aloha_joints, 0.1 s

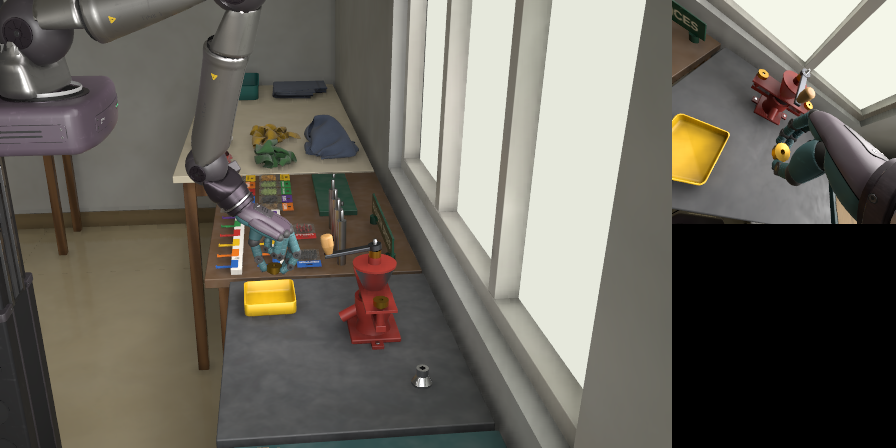R joints 13 77 16 119 15 -55 -20, 432 24 156, 1 -1 -100, 99 -15 1, 24, tips 14 27 124, 24 65 125, 6 66 125, -10 43 56, -22 42 51. Torso joints 972. Base. Camera 423 -1215 751, 10 92 -38, 99 -10 0
[0.235, 1.341, 0.285, 2.080, 0.259, -0.958, -0.345, 0.25, 0.014, 0.027, 0.124, 0.024, 0.065, 0.125, 0.006, 0.066, 0.125, -0.010, 0.043, 0.056, -0.022, 0.042, 0.051, 0.972, 0.000, 0.000, 0.000]

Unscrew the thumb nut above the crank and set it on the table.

[0.217, 1.549, 0.270, 1.919, 0.257, -1.013, -0.315, 0.09, 0.016, 0.038, 0.121, 0.023, 0.061, 0.124, 0.006, 0.061, 0.123, -0.010, 0.042, 0.056, -0.021, 0.041, 0.051, 0.974, 0.000, 0.000, 0.000]
